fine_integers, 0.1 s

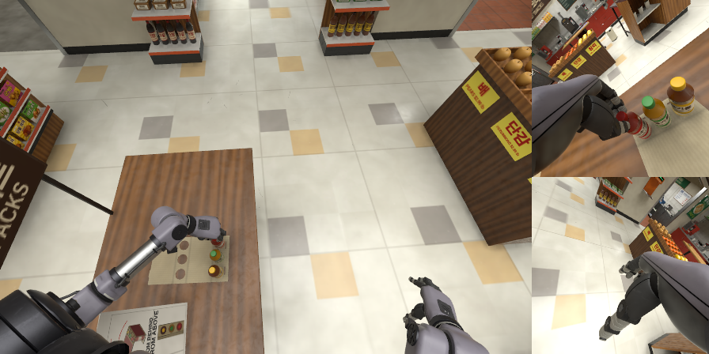R 423 -356 198, 0 0 -100, 100 0 0, 96, tips 15 -12 123, 26 105 124, 5 106 125, -16 106 122, -40 102 103. L 281 295 116, 0 0 -100, -53 85 0, 13, tips 15 -32 124, 22 -61 125, 5 -60 125, -12 -42 56, -28 -40 51. Base. Head 30 62. Camera 216 32 960, 41 23 -88, 50 -87 0
42297,-35552,19802,22208,22215,-10,9600,1501,-1203,12307,2592,10542,12444,500,10633,12532,-1610,10618,12174,-3972,10202,10319,28145,29484,11611,-8740,30162,27,1317,1467,-3237,12441,2171,-6122,12526,500,-5986,12528,-1174,-4247,5576,-2770,-3995,5106,0,0,0,5222,10807

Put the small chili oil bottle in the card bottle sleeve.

42307,-35543,19809,22209,22217,-6,9600,1499,-1201,12307,2592,10539,12445,500,10631,12533,-1610,10615,12175,-3972,10200,10320,28232,29533,11211,-8745,30159,26,15,1686,-4776,11942,2074,-5265,12256,500,-5124,12154,-1163,-4251,5568,-2731,-3926,5177,1,-2,0,5216,10807
